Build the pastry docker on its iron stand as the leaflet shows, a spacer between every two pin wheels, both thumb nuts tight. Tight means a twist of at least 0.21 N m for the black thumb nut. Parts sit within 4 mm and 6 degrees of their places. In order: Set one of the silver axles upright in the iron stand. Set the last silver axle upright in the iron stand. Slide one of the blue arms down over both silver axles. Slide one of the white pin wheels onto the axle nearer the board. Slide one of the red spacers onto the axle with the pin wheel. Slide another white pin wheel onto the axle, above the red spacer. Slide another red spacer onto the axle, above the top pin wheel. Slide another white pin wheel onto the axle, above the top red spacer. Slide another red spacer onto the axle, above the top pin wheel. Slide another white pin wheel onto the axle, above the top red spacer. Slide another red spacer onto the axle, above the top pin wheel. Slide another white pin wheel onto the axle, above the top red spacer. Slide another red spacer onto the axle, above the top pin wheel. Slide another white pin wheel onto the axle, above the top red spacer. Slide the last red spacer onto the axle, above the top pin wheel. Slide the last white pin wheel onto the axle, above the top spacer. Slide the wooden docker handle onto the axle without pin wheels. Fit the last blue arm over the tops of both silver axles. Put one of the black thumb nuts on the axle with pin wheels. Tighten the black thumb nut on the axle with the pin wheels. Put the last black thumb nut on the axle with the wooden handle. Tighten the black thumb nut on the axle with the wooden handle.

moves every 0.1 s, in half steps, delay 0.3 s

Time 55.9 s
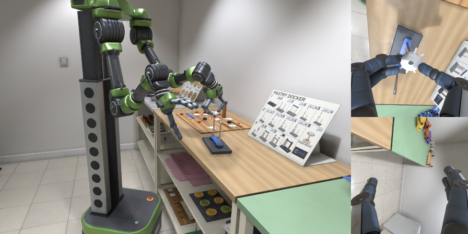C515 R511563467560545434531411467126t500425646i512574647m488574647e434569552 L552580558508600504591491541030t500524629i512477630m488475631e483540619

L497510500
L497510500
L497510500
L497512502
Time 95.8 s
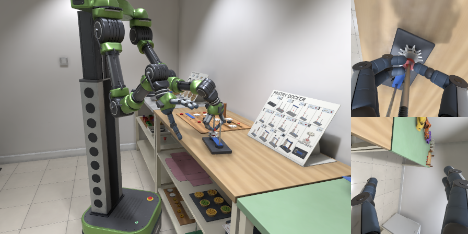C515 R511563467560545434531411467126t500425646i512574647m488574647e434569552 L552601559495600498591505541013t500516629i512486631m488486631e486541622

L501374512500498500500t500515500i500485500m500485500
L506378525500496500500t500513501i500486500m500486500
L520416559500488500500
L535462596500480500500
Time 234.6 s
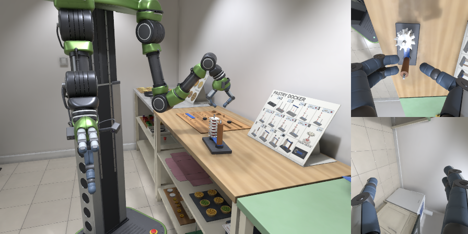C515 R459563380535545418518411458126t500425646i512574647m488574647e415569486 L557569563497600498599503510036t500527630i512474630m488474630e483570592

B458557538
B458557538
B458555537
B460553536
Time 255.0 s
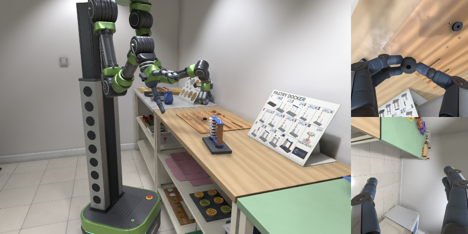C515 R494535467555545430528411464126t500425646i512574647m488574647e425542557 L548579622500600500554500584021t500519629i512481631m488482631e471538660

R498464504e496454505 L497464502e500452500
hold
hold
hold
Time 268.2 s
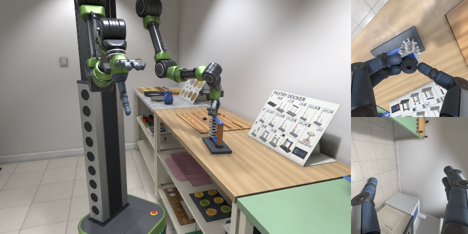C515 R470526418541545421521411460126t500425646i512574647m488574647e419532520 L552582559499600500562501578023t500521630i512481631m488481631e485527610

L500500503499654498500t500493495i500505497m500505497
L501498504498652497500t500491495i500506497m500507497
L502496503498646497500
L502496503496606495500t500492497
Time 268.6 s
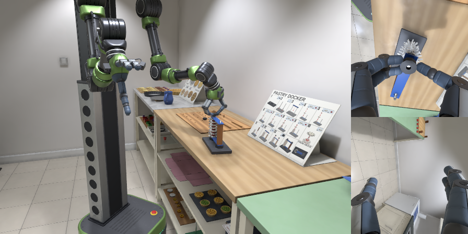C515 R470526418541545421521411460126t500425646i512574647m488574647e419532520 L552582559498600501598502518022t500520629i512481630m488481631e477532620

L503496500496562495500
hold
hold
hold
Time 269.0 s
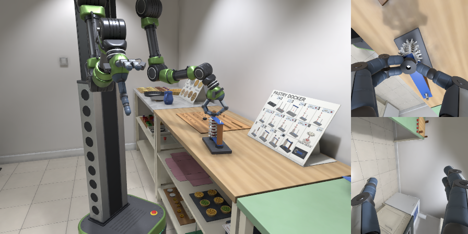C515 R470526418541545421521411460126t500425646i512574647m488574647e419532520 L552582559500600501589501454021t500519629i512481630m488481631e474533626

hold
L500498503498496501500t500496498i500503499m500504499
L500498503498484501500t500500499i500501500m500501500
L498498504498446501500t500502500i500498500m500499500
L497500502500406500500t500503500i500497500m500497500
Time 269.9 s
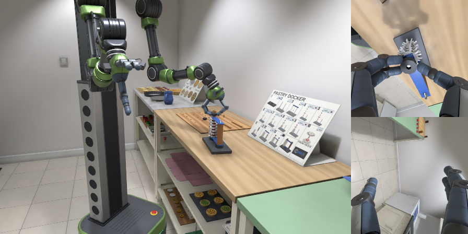C515 R470526418541545421521411460126t500425646i512574647m488574647e419532520 L552582560499600500598501481026t500523629i512479631m488479631e475533624

L501498502502350499500
L500496503503358500500
L500496503504396499500
L501496504503440500500
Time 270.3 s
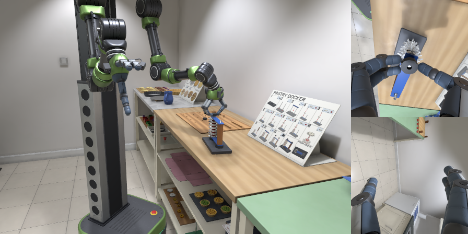C515 R470526418541545421521411460126t500425646i512574647m488574647e419532520 L552582559499600498577501564028t500523629i512478631m488478631e482529614

hold
L498498504
hold
hold
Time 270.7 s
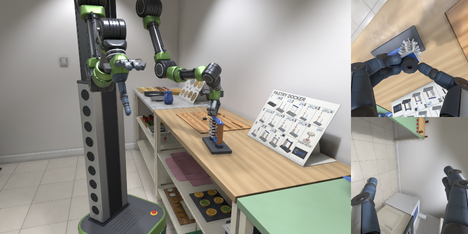C515 R470526418541545421521411460126t500425646i512574647m488574647e419532520 L552582559500600500541500591028t500523629i512478631m488478631e487526608

L498500501500546500500t500495500i500505500m500506499
L498500501500592500500
L500500503500632500500t500495500i500505500m500506499
L498498504499646498500t500499499i500501499m500501499
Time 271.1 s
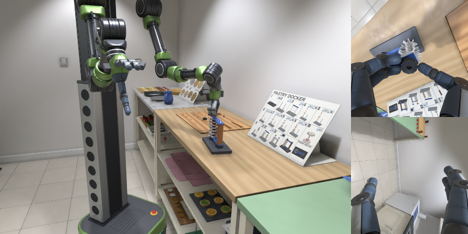C515 R470526418541545421521411460126t500425646i512574647m488574647e419532520 L552582559500600500543500590026t500522629i512479631m488479631e487526609

L499498506499652498500t500496497i500503498m500502498
L499498506499652498500t500492495i500505497m500505497
L501496504498654497500i500506497m500506497
L501496502498646497500
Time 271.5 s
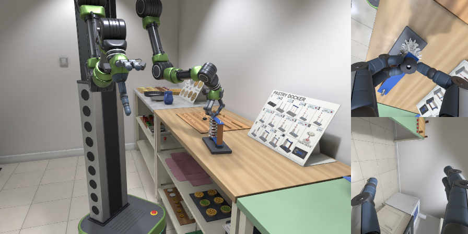C515 R470526418541545421521411460126t500425646i512574647m488574647e419532520 L552582559498600500588501547022t500520630i512481631m488482631e479531618

L503494500496606495500t500493497
L503494500496562495500
hold
hold
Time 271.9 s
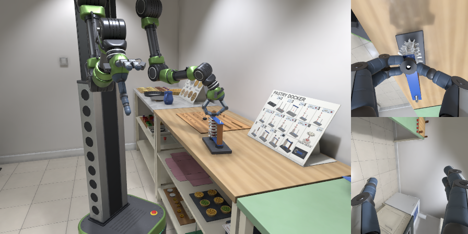C515 R470526418541545421521411460126t500425646i512574647m488574647e419532520 L552582560499600501592502462020t500519628i512482630m488482630e474533626

hold
hold
hold
L500498503498494501500t500496498i500503499m500503499
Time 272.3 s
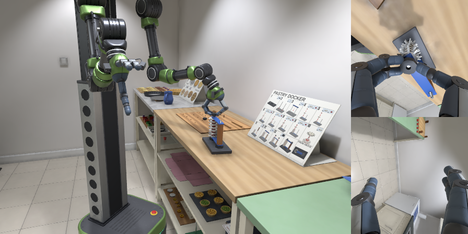C515 R470526418541545421521411460126t500425646i512574647m488574647e419532520 L552582559500600500588500452020t500519629i512482630m488482630e473533627

L498498504498484501500t500500499i500501500m500501500
L497498502500446500500t500502500i500498500m500499500
L497498502500406500500t500503500i500497500m500497500
L498498501500374500500i500497500m500497500
L500498500500358500500
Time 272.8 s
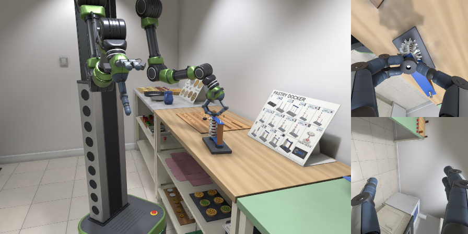C515 R470526418541545421521411460126t500425646i512574647m488574647e419532520 L552582560499600500591500459022t500521629i512481631m488481631e473533626

L501498502502352499500
L501498502502350499500
L501498502502350499500
L501498502502358499500
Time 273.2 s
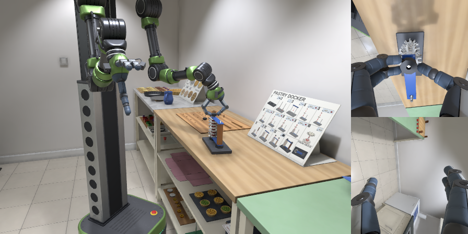C515 R470526418541545421521411460126t500425646i512574647m488574647e419532520 L552582559499600499596501529027t500523629i512478631m488479631e478532619

L500496503503396500500
L498496504503440500500
hold
L498498504
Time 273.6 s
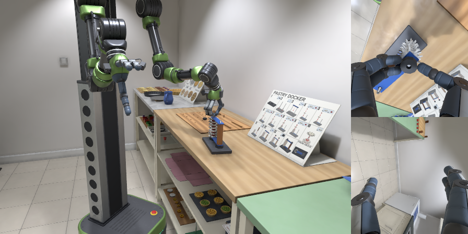C515 R470526418541545421521411460126t500425646i512574647m488574647e419532520 L552582559500600499555501583027t500523629i512478631m488478631e486527610

hold
hold
L500500503500546500500t500496501i500505500m500505500
L500500503500592500500
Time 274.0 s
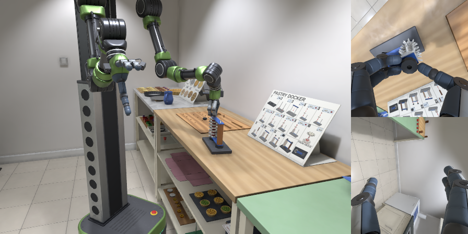C515 R470526418541545421521411460126t500425646i512574647m488574647e419532520 L552582559500600500540500592027t500523629i512478631m488478631e487526608

L500500503500632500500t500495500i500505500m500505500
L498498504500646500500t500501500i500505500m500499500
L498500504499652498500t500497498i500502499m500503499
L498500504499654498500t500493496i500504497m500505497
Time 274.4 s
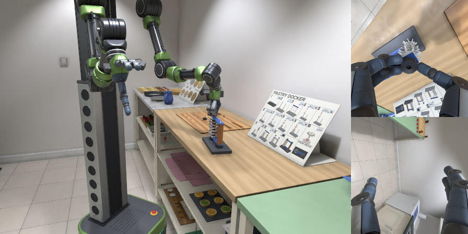C515 R470526418541545421521411460126t500425646i512574647m488574647e419532520 L552582559499600500570501572022t500520630i512482631m488481631e483529612

L501500504498654497500t500490495i500505497m500507497
L501498502498646497500i500505497
L502496503496606495500m500507497
L503496500496562495500
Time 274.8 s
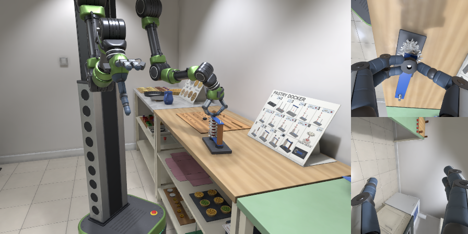C515 R470526418541545421521411460126t500425646i512574647m488574647e419532520 L552582559498600501600502508021t500520629i512483631m488482631e476532622

L501496502
Lt500494498i500504498m500505498
hold
hold
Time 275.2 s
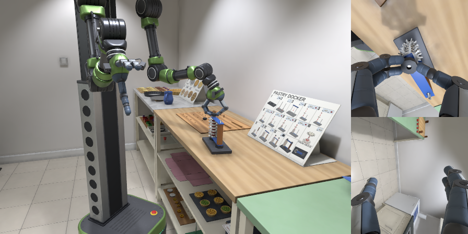C515 R470526418541545421521411460126t500425646i512574647m488574647e419532520 L552582559500600501588501453020t500520629i512483631m488481631e474533626

Lt500494497
L498498501500498500500t500497499i500502499m500503499
L500498503500492500500t500500499i500501500m500501500
L498500501500466500500t500502500i500498500m500499500
L497500502500426500500t500503500i500497500m500497500
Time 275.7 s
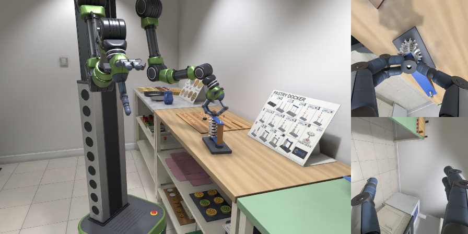C515 R470526418541545421521411460126t500425646i512574647m488574647e419532520 L552582559500600500588500452021t500520630i512482631m488481631e473533627

L497500502500388500500t500503500i500496500m500496500
L498498501500364500500
L501498502500354497500
L503498500500352497500
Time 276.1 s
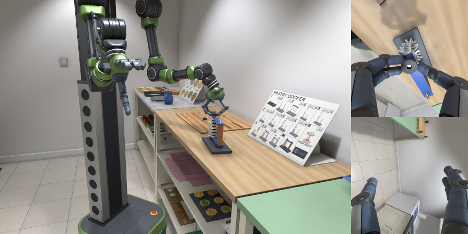C515 R470526418541545421521411460126t500425646i512574647m488574647e419532520 L552582559499600500598501481027t500523630i512480631m488479631e475533624

L501498502500352497500
L501498502502350499500i500499500
L500496503503374500500
L501496504503418500500
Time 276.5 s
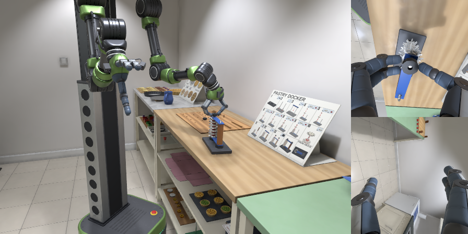C515 R470526418541545421521411460126t500425646i512574647m488574647e419532520 L552582559499600499588501547029t500524630i512478631m488477631e481530615

L501496504503460500500
hold
hold
hold
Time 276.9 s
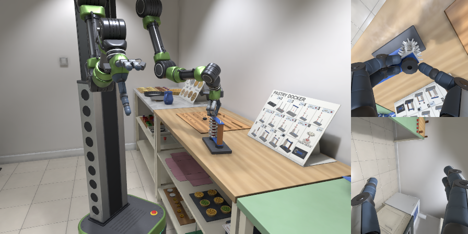C515 R470526418541545421521411460126t500425646i512574647m488574647e419532520 L552582559500600500541500591030t500524630i512477631m488477631e487526609

L497500502498546501500t500495500i500505500m500505500
L498500501498592501500m500506500
L497500502500632500500t500494500i500506500
L498498504500646500500t500500499i500506499m500501499
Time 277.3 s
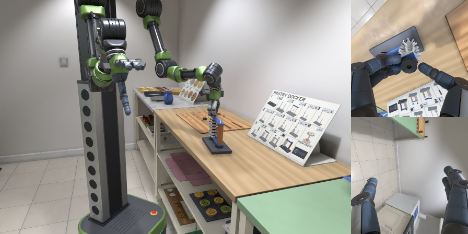C515 R470526418541545421521411460126t500425646i512574647m488574647e419532520 L552582559500600500540500592030t500524630i512477631m488477631e487526608

L498498504500652497500t500498499i500501499m500502499
L499498506499654498500t500495497i500502498m500504498
L501498504498654497500t500491495i500504497m500506497
L502498503498646497500t500490495i500506497m500508497
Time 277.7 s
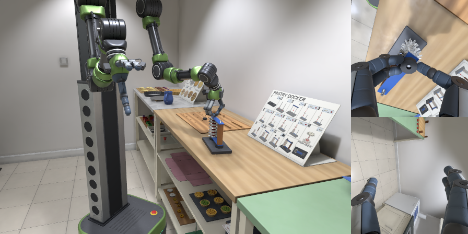C515 R470526418541545421521411460126t500425646i512574647m488574647e419532520 L552582559498600500588501547022t500521630i512483631m488481631e479531617

L503496500496606495500
hold
L500496500496524498500t500492496
Lt500494498i500504499m500505498
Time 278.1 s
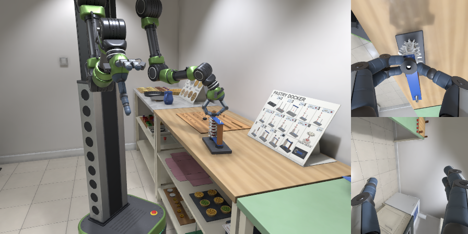C515 R470526418541545421521411460126t500425646i512574647m488574647e419532520 L552582560499600501592501462020t500519629i512483630m488481631e474533626

hold
Lt500494497i500504498
hold
L500498503500498500500t500497498i500502499m500503499
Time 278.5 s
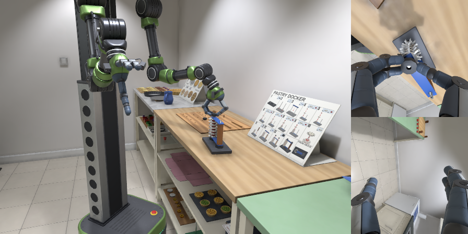C515 R470526418541545421521411460126t500425646i512574647m488574647e419532520 L552582559500600500588500452021t500520630i512483631m488482631e473533627

L500498503500494500500t500500501i500500501m500501500
L498498504500468500500t500501500i500498500m500499500
L497498502500426500500t500503500i500497500m500497500
L497500502500388500500t500503499i500496499m500496499
L498500501500364500500i500497500
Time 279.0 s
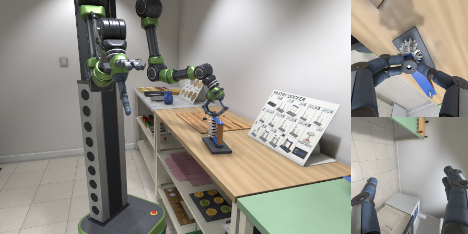C515 R470526418541545421521411460126t500425646i512574647m488574647e419532520 L552582559500600500589500454022t500521630i512482631m488481631e474533626

L501498502500354497500m500498500
L503496500500352497500
L503496500502350499500
L501498502502350499500i500499500
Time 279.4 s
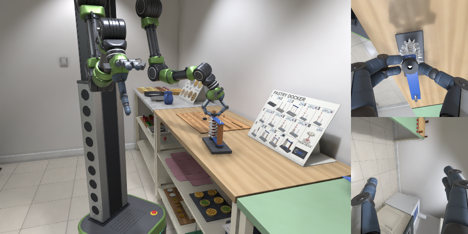C515 R470526418541545421521411460126t500425646i512574647m488574647e419532520 L552582560499600500600502509029t500524630i512479631m488477631e477532620

L500496503503374500500
L500496503503418500500
L500498503503460500500
L498498504
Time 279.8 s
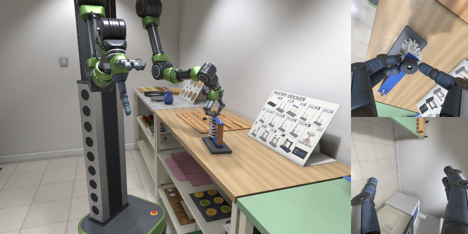C515 R470526418541545421521411460126t500425646i512574647m488574647e419532520 L552582559500600499562501578030t500524630i512478631m488477631e485528610

hold
L498498504
L500500503500508500500t500496500i500504500m500505500
L500500503498546501500t500495500i500505500
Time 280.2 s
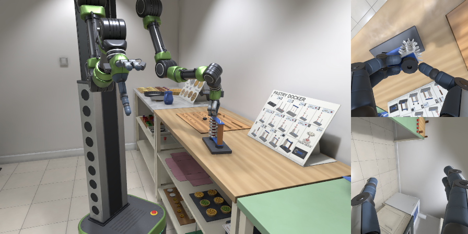C515 R470526418541545421521411460126t500425646i512574647m488574647e419532520 L552582559500600500540500592030t500524630i512477631m488477631e487526608

L500500503498592501500t500495500i500505500m500506500
L498500501500628500500t500500499i500505500m500501500
L498498504500646500500t500501500i500502500m500500499
L498498504500650497500t500496498i500502499m500503498
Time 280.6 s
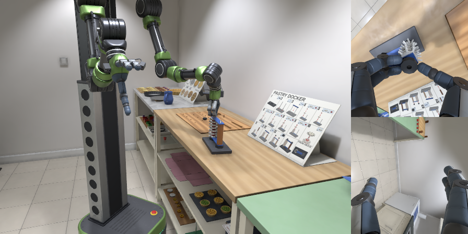C515 R470526418541545421521411460126t500425646i512574647m488574647e419532520 L552582559500600500550500587023t500521630i512481631m488480631e485527610

L499498506499652498500t500492497i500503498m500506498
L500498503498652497500t500489495i500505497m500507497
L501498502498646497500t500491496
L503498500496606495500i500505497m500508497
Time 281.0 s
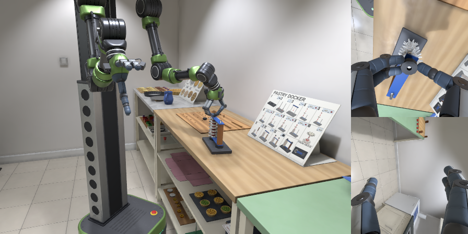C515 R470526418541545421521411460126t500425646i512574647m488574647e419532520 L552582559498600501598502518021t500520629i512483631m488481631e477532620

L503496500496562495500
hold
hold
L500498503
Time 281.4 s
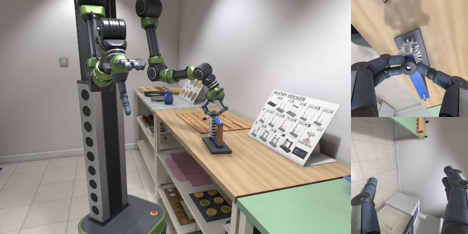C515 R470526418541545421521411460126t500425646i512574647m488574647e419532520 L552582559500600501589501455020t500519629i512483630m488481631e474533626

hold
hold
L500498503500494500500t500496498i500503499m500504499
L500498503498484501500t500501500i500500501m500499500
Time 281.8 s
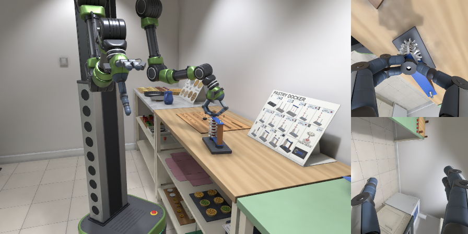C515 R470526418541545421521411460126t500425646i512574647m488574647e419532520 L552582559500600500588500452020t500519629i512483630m488481631e473534627

L497498502500446503500t500502500i500498500m500498500
L497500502501406502500t500503500i500497500m500497500
L498500501500374500500t500503500i500496500m500497500
L500500500502358499500i500497500
L503498500500352497500
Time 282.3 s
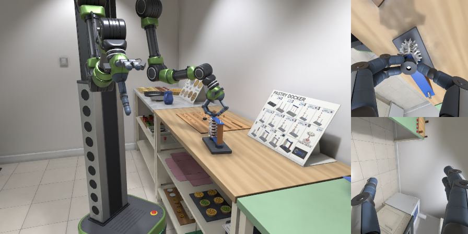C515 R470526418541545421521411460126t500425646i512574647m488574647e419532520 L552582560499600500596501472024t500522629i512481631m488479631e474533625

L501496502500350497500
L501496502502350499500
L500496503502358499500t500499500i500499500
L500496503503396500500
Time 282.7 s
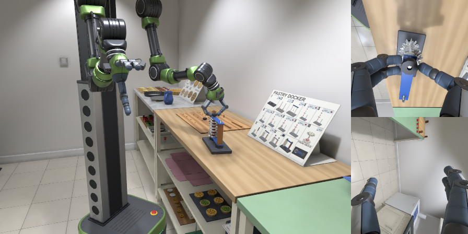C515 R470526418541545421521411460126t500425646i512574647m488574647e419532520 L552582559499600499592501538029t500524630i512479631m488477631e480531617

L500498503503440500500
L500498503
hold
hold
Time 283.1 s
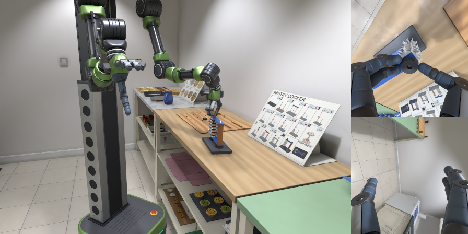C515 R470526418541545421521411460126t500425646i512574647m488574647e419532520 L552582559501600499543500590029t500523630i512478631m488477631e487526609

hold
L500500503500546500500t500495500i500505500m500506499
L500500503500592500500
L498500504500632500500t500495500i500505500m500506500
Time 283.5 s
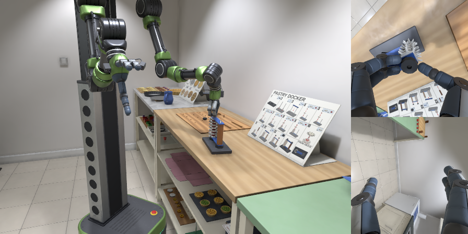C515 R470526418541545421521411460126t500425646i512574647m488574647e419532520 L552582559500600500540500592029t500523630i512478631m488477631e487526608

L496498505500646500500t500499499i500501499m500501499
L496498505499652498500t500495497i500503498m500502498
L498498504499652498500t500492495i500506497m500505497
L500498503498654497500t500491495i500507497m500506497
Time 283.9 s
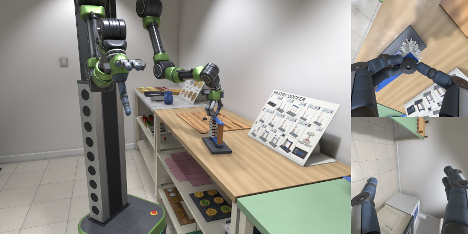C515 R470526418541545421521411460126t500425646i512574647m488574647e419532520 L552582559499600500583501556022t500521630i512481631m488481631e481530615

L501496502498646497500t500492496
L504496502496606495500
L504496502496562495500
L501496502
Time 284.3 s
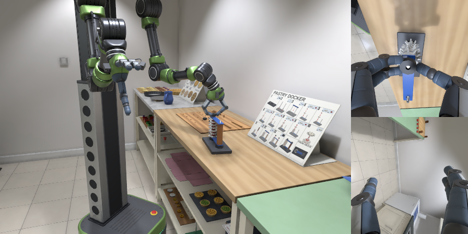C515 R470526418541545421521411460126t500425646i512574647m488574647e419532520 L552582560498600501597502477021t500519628i512481631m488481630e475533624

hold
hold
hold
hold
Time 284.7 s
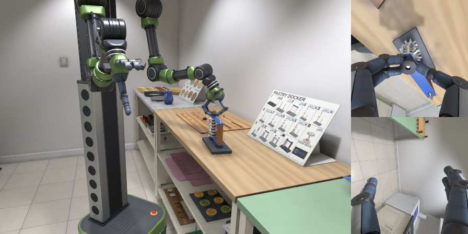C515 R470526418541545421521411460126t500425646i512574647m488574647e419532520 L552582560500600501588500452021t500519629i512481631m488481630e473533627

L498496501498494501500t500496499i500503499m500503499
L498496501498484501500t500500499i500501500m500501500
L498498501500446500500t500501500i500498500m500498500
L497498502500406500500t500502500i500497500m500497500
L498498501500374500500t500502500
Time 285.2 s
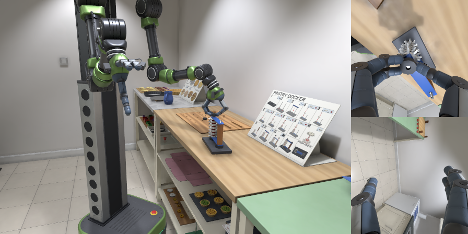C515 R470526418541545421521411460126t500425646i512574647m488574647e419532520 L552582559500600500588500453021t500520629i512481631m488481631e473533627

L498498501500358500500i500498500
L501498502502352499500
L501498502502350499500
L501498502502350499500
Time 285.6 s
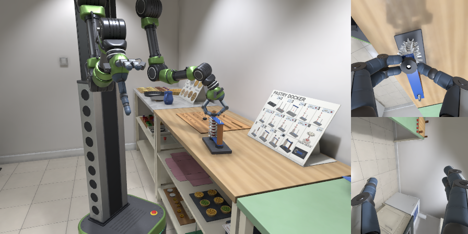C515 R470526418541545421521411460126t500425646i512574647m488574647e419532520 L552582560499600500600501499027t500522629i512479631m488478631e476532622

L501498502502358499500
L501496504503396500500
L501496504503440500500
hold
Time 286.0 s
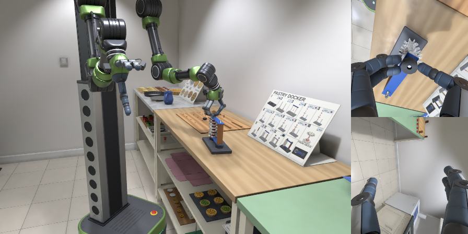C515 R470526418541545421521411460126t500425646i512574647m488574647e419532520 L552582559500600499563501578028t500523629i512478631m488478631e484528612

hold
hold
hold
L498500501500546500500t500495500i500505500m500505500
